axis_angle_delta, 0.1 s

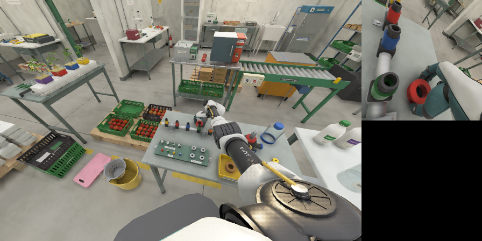R 602 -407 -13, 0 1 -100, 91 42 0, 49, tips 15 13 124, 24 77 125, 6 77 125, -10 40 64, -21 39 57. Base. Head -22 46. Camera 67 -35 685, 64 -26 -72, -38 -93 0

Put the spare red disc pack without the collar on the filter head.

position: -0.1 0.0 1.6; rotation: -0.43 0.89 -0.18 0.1; gripper: 3.4; thumb: 0.1 2.3 -0.4; index: -0.1 -1.2 -0.2; middle: 0.0 -1.1 -0.3; ring: 0.0 0.0 -0.3; little: 0.1 0.1 -0.3
base: 0.0 0.0 0.0
